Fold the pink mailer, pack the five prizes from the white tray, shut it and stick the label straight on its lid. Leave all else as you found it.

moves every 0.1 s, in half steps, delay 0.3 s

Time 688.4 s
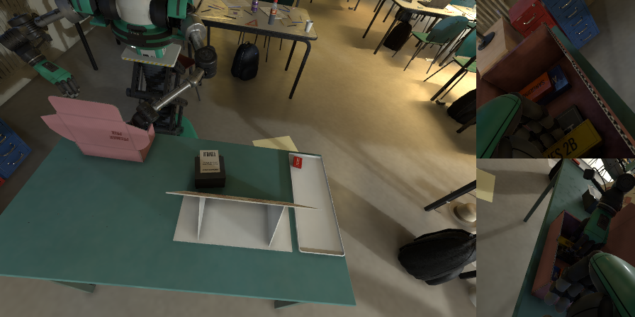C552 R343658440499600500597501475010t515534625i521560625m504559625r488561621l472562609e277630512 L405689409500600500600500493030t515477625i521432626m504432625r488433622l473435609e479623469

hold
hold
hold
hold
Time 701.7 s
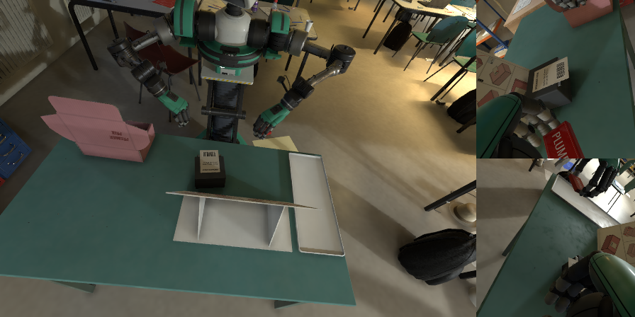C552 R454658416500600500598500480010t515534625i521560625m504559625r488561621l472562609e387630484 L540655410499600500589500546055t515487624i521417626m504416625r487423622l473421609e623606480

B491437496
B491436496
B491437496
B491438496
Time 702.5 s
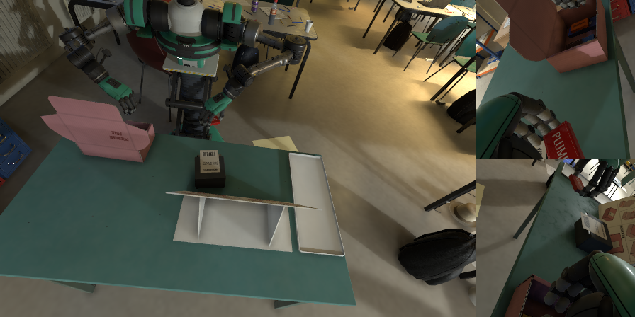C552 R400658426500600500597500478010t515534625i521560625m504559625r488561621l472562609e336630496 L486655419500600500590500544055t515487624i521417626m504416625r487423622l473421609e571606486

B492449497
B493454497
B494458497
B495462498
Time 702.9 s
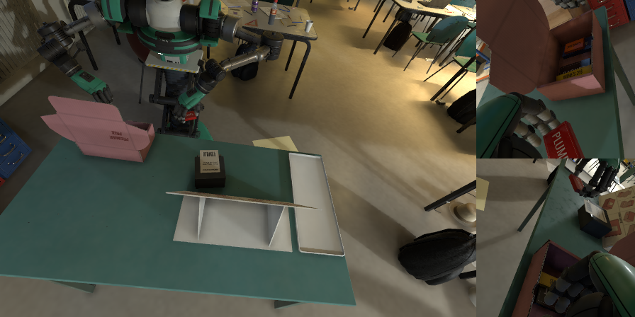C552 R376658432500600500597500477010t515534625i521560625m504559625r488561621l472562609e311630501 L462655423500600500590500543055t515487624i521417626m504416625r487423622l473421609e547606490

B496467498
B496472498
B497478498
B497484499
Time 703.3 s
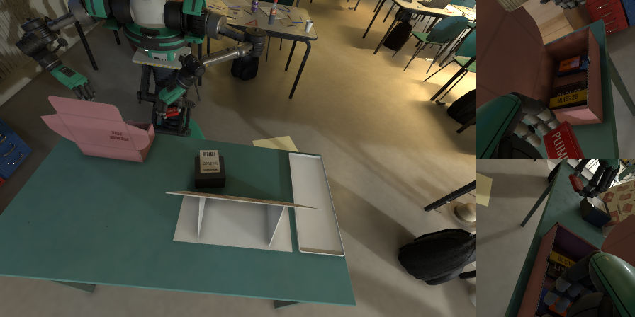C552 R358658435500600500597500476010t515534625i521560625m504559625r488561621l472562609e293630506 L444655426500600500591500542055t515487624i521417626m504416625r487423622l473421609e529606493

B498490500
hold
hold
hold
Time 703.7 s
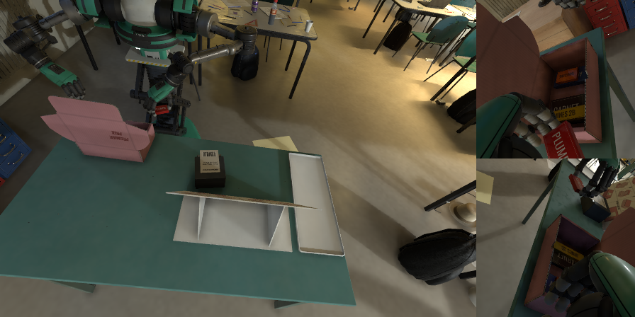C552 R349658438500600500597500475010t515534625i521560625m504559625r488561621l472562609e284630509 L435655428500600500591500542055t515487624i521417626m504416625r487423622l473421609e519606494

hold
Lt502481498
hold
hold
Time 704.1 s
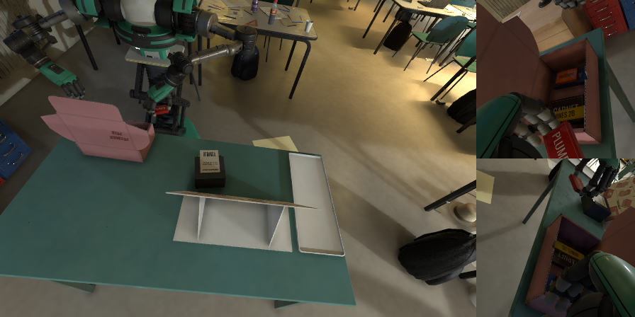C552 R349658438500600500597500476010t515534625i521560625m504559625r488561621l472562609e282630509 L435655428500600500591500542055t515487624i521417626m504416625r487423622l473421609e518606494

hold
L458510487500510500500
L414518475500522500500
L392524468500526500500
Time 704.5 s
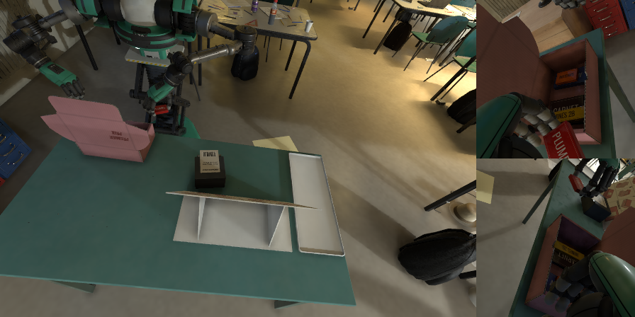C552 R349658438500600500597500476010t515534625i521560625m504559625r488561621l472562609e282630509 L435655428500600500591500542055t516487625i521417626m504417625r487423622l473421609e518606494

L393524467500526500500e423510419
L395524468500526500500e415510423
L394524469497528500500e407514430
L394526469497526500500e402520438
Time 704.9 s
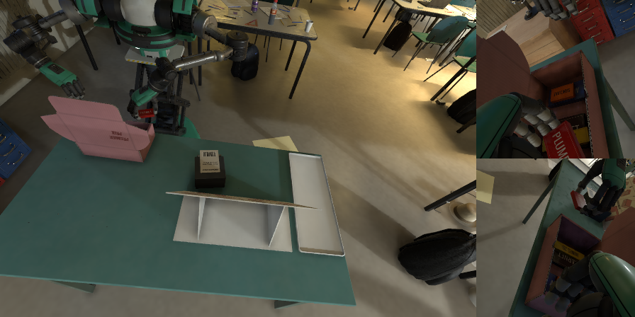C552 R349658438500600500597500476010t515534625i521560625m504559625r488561621l472562609e283630509 L418659423500600501596500529055t516487625i521417626m504417625r487423622l473421609e509607483

L395522468497526500500e396518446
L396526469499526502500e390520454
L402528471499524502500
L426540476497518500500
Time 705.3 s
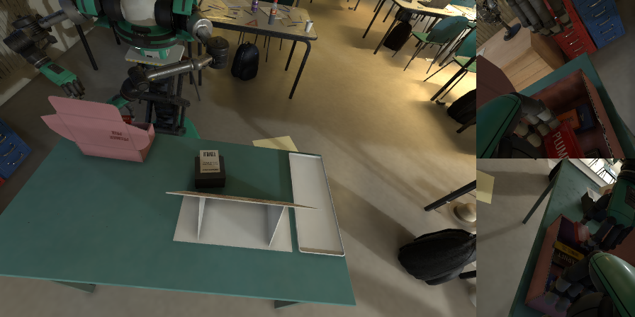C552 R349657438500600500597500476010t515534625i521560625m504559625r488561621l472562609e283630509 L397664416500600501600500510055t516487625i521417626m504417625r487423622l473421609e490610468

L453554483497512500500
L479566487
L493568492
L499556494
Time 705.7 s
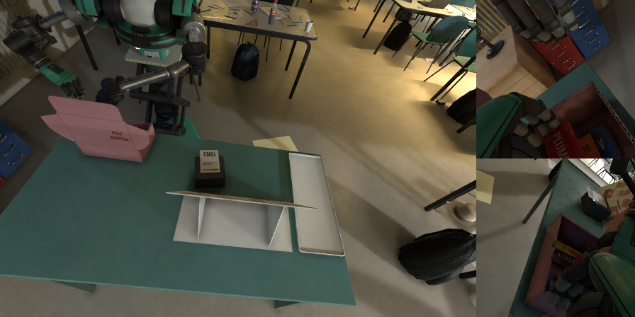C552 R349658438500600500597500476010t515534625i521560625m504559625r488561621l472562609e283630509 L379671411500600501600500494055t516487625i521417626m504417625r487423622l473421609e468615460

L500540497t500481497i500511499m500508498
L500520500
Lt500486498i500508499m500506499
Lt500495500i500503500m500502500
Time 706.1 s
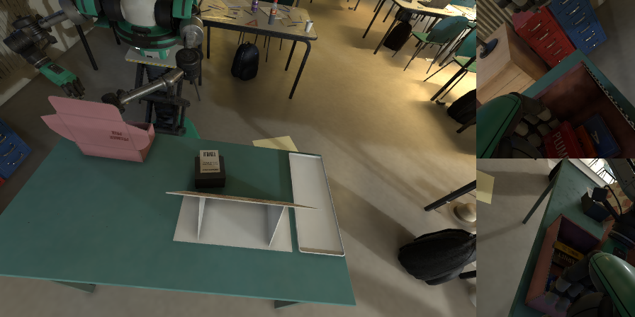C552 R349658438500600500597500476010t515534625i521560625m504559625r488561621l472562609e283630509 L377684409500600500600500493055t516487625i521417626m504417625r487423622l473421609e461622461

L500500500t501500500i500499500m500499500r500499500l500499500
Lt500501500i500498500m500498500r500498500l500498500
Lt500501500i500498500m500498500r500497500l500497500
Lt500502500i500498500m500497500r500497500l500497500
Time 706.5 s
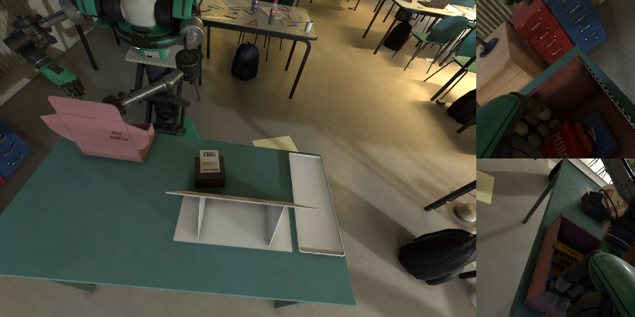C552 R349658438500600500597500476010t515534625i521560625m504559625r488561621l472562609e283630509 L377686409500600500600500493056t516488625i521417625m504416625r487423622l473421609e461624461

Lt500507500i500495500m500494500r500493500l500493500
Lm500493500r500491500l500495500
Lt499504500i500498500m500493500
Lm500495500l500497499
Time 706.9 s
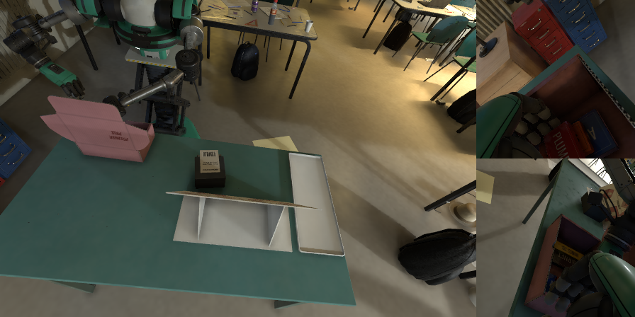C552 R349658438500600500597500476010t515534625i521560625m504559625r488561621l472562609e283630509 L377686409500600500600500493061t516490625i522414626m504414625r487419622l473417610e461624461

hold
hold
hold
L499500502
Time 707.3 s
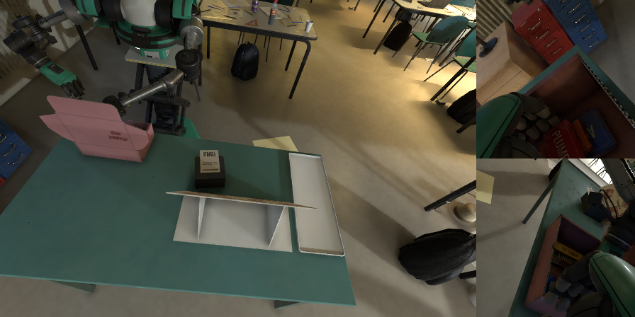C552 R349658438500600500597500476010t515534625i521560625m504559625r488561621l472562609e283630509 L377686409500600500600500493071t515496625i522411626m504407625r487411622l473411609e461624461

Lm500500499e496520505
Le494536508
Lm500501500e493538510
Le491532509
hold
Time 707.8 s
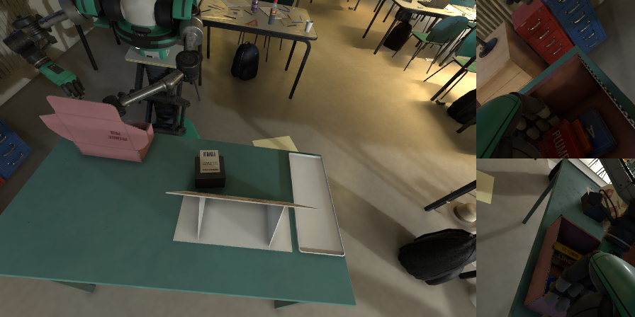C552 R349658438500600500597500476010t515534625i521560625m504559625r488561621l472562609e283630509 L377686409500600500600500493071t515495625i522411626m504408625r487411622l473409609e460625461

hold
hold
L500468503m501501500
L502436507i499501500m500503500
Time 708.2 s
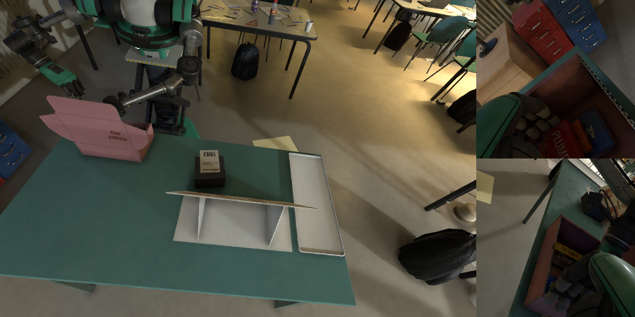C552 R349658438500600500597500476010t515534625i521560625m504559625r488561621l472562609e283630509 L377686409499600500600501493071t515495625i522411626m504408625r487411622l473409609e459631463

L515418511t500498500i499502500m500501500
L531422515497498500500t500491500i500505500m500502500r500502500l500502501
L563440519493496500500t500498500i500502500m500503500
L589462520491494499500t500495500i500503500r500504500l500503500
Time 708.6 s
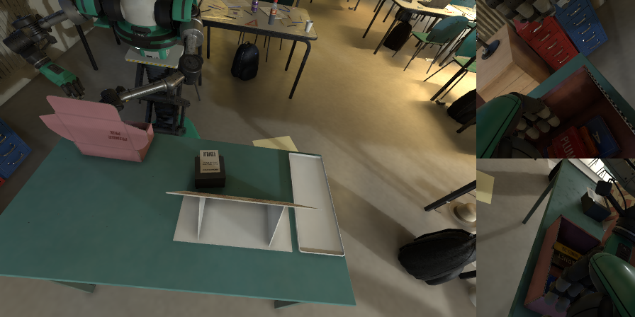C552 R349658438500600500597500476010t515534625i521560625m504559625r488561621l472562609e283630509 L377680409500600500600500493070t515495625i521411626m504409625r487411622l473409609e461629463

L606474521490494500500t500501500i500501500r500502500l500501500
L609478520490492500500t500499500i500502500r500503500l500503500e606490545
L603482518492490501500t500490499i500506500m500504500e598488549
L594484517495486504500t500498500i500502500m500505500r500503500e586490552
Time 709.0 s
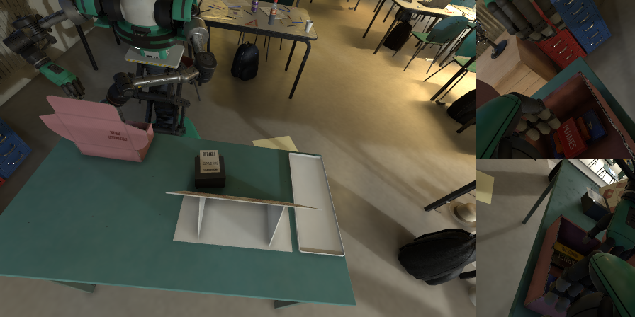C552 R349658438500600500597500476010t515534625i521560625m504559625r488561621l472562609e283630509 L392666413500600494600500496061t515490625i521415626m504413625r487414622l473413609e477626465

L576486511499480509500t500496500i500503500m500503500e570494551
R505500496497500500500t500501499i500498500m500499500r500498500l500498500 L559488504502472514500t500503500i500499500m500503500r500502500l499501500
R535508479489496502500t500505499i500499500 L547490500507468518500
R568518461480492503500t500502500i500499500m500498500l500497500 L546492499507466518500i500501500m500502500r500501500l500501500
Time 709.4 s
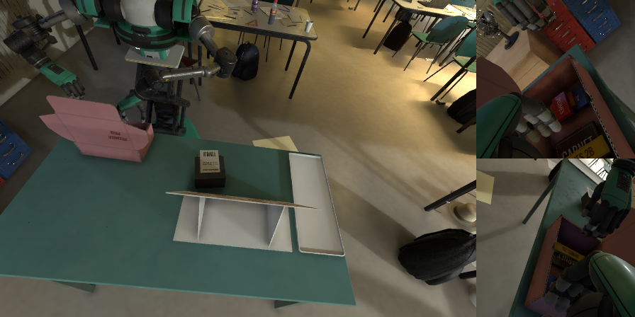C552 R349658438500600500597500476010t515534625i521560625m504559625r488561621l472562609e283630509 L413663417499599487600502505052t515485625i521419626m504417625r487417622l473415609e497624475

R587522449475490504500t500502500i500499500m500499500r500498500 L544492497507466518500i500501500l500501500
R590522447472490504500t501508497i499495498m500498499r500494500l500495500 L544492497506466519500i500500499r500502500l500502500
R590522447472490504500t500504500i500496500m500496500r500496500l500495500 L543490499506468519500t500495500i500502500m500501500
R588524448472490504500r500495500l500495500 L543490499506468519500t500498500m500502500
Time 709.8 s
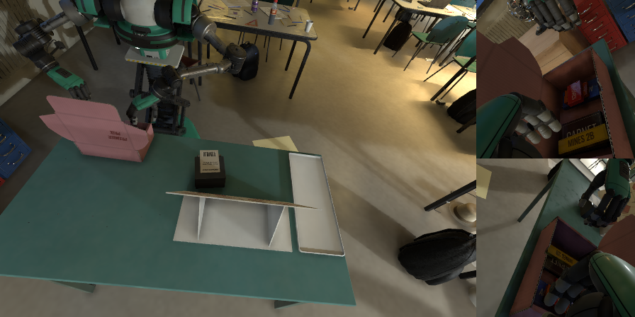C552 R358660432498600491598500479006t515537624i521559625m504558625r488559621l472560609e286633505 L422660417489599489595513528053t515487625i521419626m504419625r488418622l473416609e508623485

R584532450475490504500i500498501m500496501r500496500 L543492499506466519500t500497500l500501500
R581542453480490503500t499502500i500496500m500496500 L543492499507466518500t500493499i500505500m500503500r500502500l500501500
R575554458486492502500i500499500m500499500 L543492499507466518500t499500500i500501500m500501500
R566562464490494500500t501512496i500494498m500497499 L540490499507466518500t500501500l500501500
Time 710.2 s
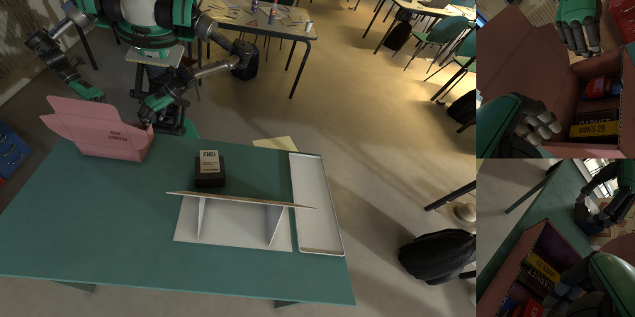C552 R376665420496596472599500487000t515541624i521555625m504554625r488553622l472554610e297638494 L431658416478597490583524551049t515485625i521421625m504420625r488420622l472418610e516621494

R546564477493496500500t503523490i499488495m501495497 L537494497507468518500
R527562487t503524489i499487494m501494497 L533494489509468519500
R511560495t502514494i499491496m500497498 L527496483513470519500
R503554500t501503499i499496499m500499500 L524496480516470519500
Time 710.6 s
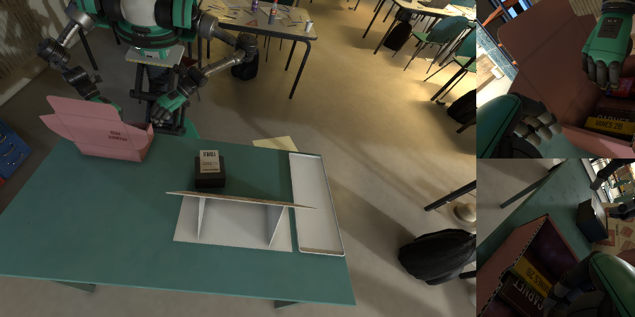C552 R391677411497593464600500492000t515544624i521553625m504551625r488551622l472553609e310643487 L439657416468594488564531570046t515483624i521423625m504422625r488422622l473419609e521618504

R500546500t500499500i499499500m499500500 L523498479516470519500
R498534499t500499500 L523498479516470519500
R500518500m500500499 L523498479516470519500
R497514500500500500500m501500500 L524498478516470519500
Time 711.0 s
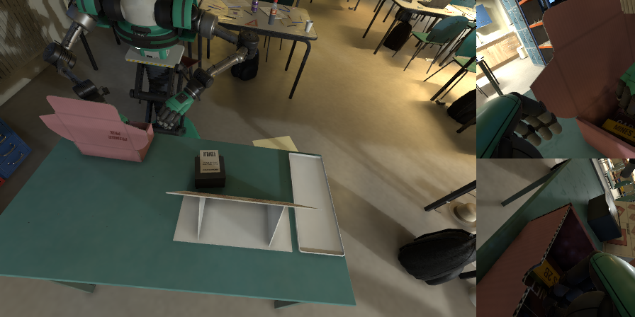C552 R393688410497593463600500492000t515546623i522554626m504551625r488551622l472553609e314647488 L444656412458590489542530585046t515484624i521422625m504422625r488422622l473419609e523616507

L522500476516470519500
L522500476516470519500
Rm500499500 L522498476516470519500
L524498478516470519500
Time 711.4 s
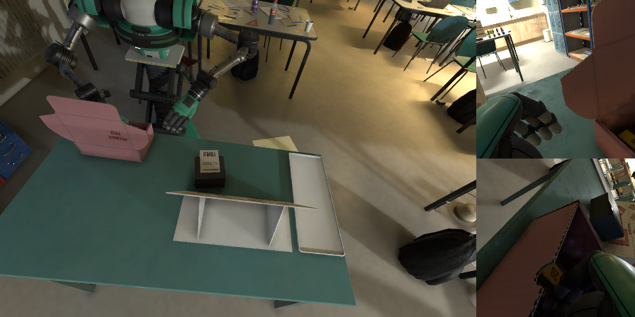C552 R393690410498592462600499493000t514543624i521552625m504551625r488551622l472553609e314648489 L449655408448585489519524595046t515484624i521422625m504422625r488422622l473419609e523615508

L522498476516470519500
L522500476516470519500
Ri501501500 L518498476513470519500
Rt500502499 L513500472510470520500
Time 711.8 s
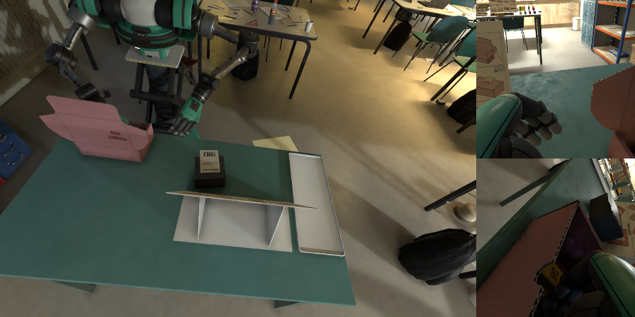C552 R393690410498592462600499493000t514543624i521552625m504551625r488551622l472553609e314649489 L453655404439578486495514599046t515484624i521422625m504422625r488422622l473419609e523615508

L498500462506470519500e491510479
L485502449499468519500
L474504441494468518500
L468506439493466517500m500501500
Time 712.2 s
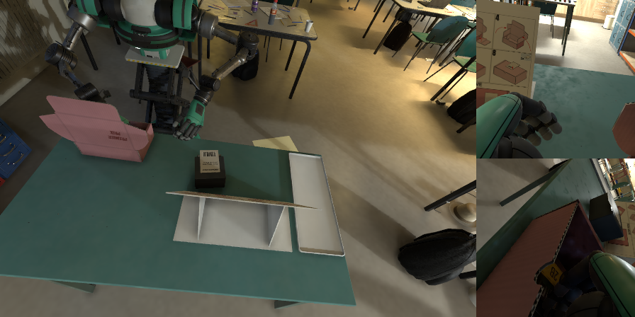C552 R393690410498592462600499493000t514543624i522552625m504551625r488551622l472553609e314649489 L456654398432570479472502596046t515484624i521422625m504422625r488422622l473419609e523616507

L466504438490466517500
L466506438491468516500
L463506439495478511500
L461504445497486508500
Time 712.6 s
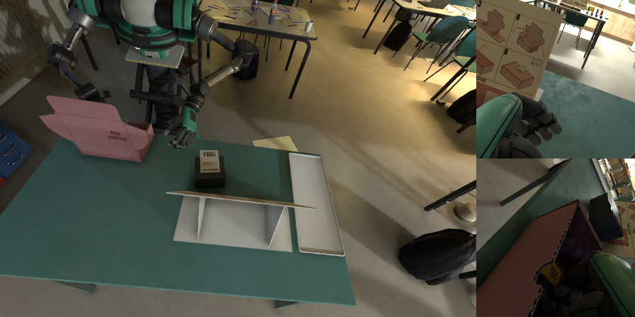C552 R394690410498592462600499493000t514543623i522552625m504551625r488551622l472553609e314649489 L451654385431560460451501587046t515484624i521422625m504422625r488422622l473419609e518623499

L474500464498492503500
hold
R496512502 L500500497
hold
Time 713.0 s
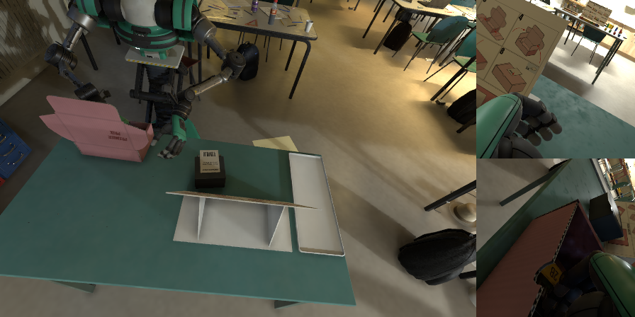C552 R394690410498592462600499493000t514543623i522552625m504551625r488551622l472553609e314649489 L443655373432553449439499579046t515484624i521422625m504423625r488422622l473419609e508633490

L498502499
R496514499 L487500501
L476500505
R494516498 L476500520
